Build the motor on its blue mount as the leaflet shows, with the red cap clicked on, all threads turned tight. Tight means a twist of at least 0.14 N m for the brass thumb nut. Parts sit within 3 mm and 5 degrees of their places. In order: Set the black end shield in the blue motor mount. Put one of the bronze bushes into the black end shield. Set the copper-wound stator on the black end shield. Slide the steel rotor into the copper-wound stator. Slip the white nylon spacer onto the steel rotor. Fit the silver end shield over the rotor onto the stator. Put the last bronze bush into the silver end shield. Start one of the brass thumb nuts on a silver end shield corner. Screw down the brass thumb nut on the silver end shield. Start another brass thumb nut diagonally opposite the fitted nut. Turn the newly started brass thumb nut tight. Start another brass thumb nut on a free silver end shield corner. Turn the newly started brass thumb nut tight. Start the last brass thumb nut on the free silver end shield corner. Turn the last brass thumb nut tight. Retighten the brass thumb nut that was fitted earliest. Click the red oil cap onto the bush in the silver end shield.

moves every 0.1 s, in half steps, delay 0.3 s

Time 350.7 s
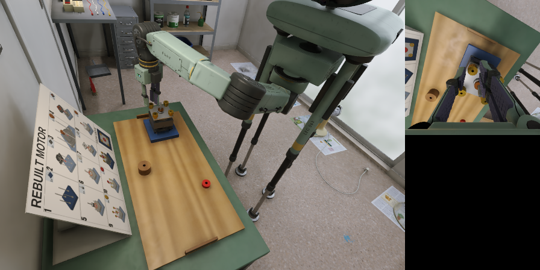C545 R466627418500600500565500576026e535572359

hold
hold
hold
hold
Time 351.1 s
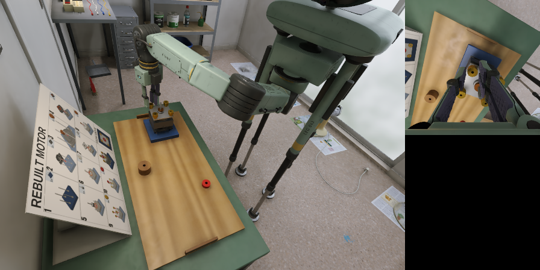C545 R466628418500600500565500576022e535573359

hold
R503500501500506500500
R501500502500542500500
R501500502500582500500
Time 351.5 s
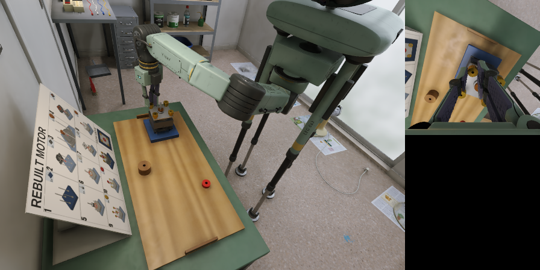C545 R466628418500600500565500576018e535573359

R500498500500602500500
R500498500500608500500
R500498500500606500500
R500498500500602500500
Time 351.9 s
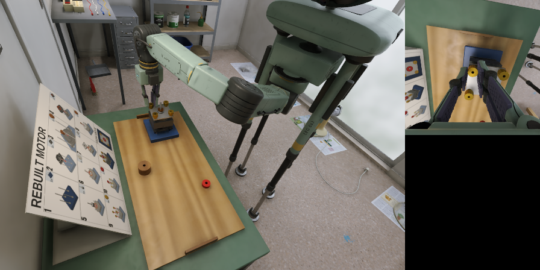C545 R466628418500600500589500546018e534575358

R500498500500592500500
R500498500500580500500
R500498500500572500500
R500498500500572500500
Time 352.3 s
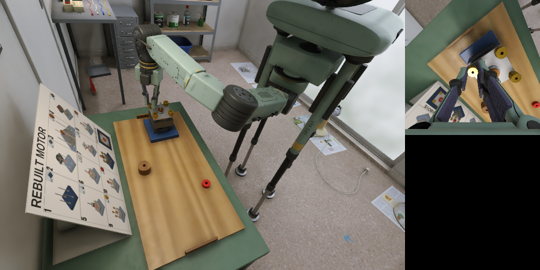C545 R466628418500600500596500472018e532581358

R500500500500572500500
R498500501500572500500e504492499
R498500501500570500500
R498500501500572500500e502498499
